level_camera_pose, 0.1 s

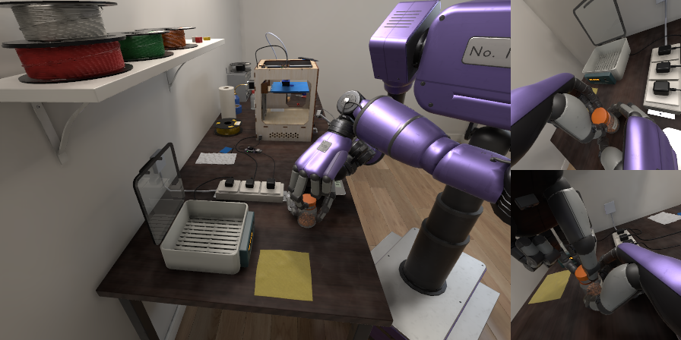R 176 640 715, -30 58 -76, -93 0 37, 58, tips 27 39 217, 42 123 220, 11 123 219, -17 75 98, -39 73 89. L 174 560 709, 0 100 1, 77 -1 63, 48, tips 27 -44 217, 42 -118 220, 11 -117 219, -18 -75 98, -38 -74 89. Camera 1420, -2 53 85, 100 3 0
R544660429470558424407500537058t500500500i500500500m500500500r500500500l500500500 L543640427500600501577499563048t500500500i500500500m500500500r500500500l500500500

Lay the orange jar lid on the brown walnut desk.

R544660429470558424407500537043t503538490i498480495m500481494l501500501 L543640427500600501577499563033t504465490i498519495m500515495l501500500
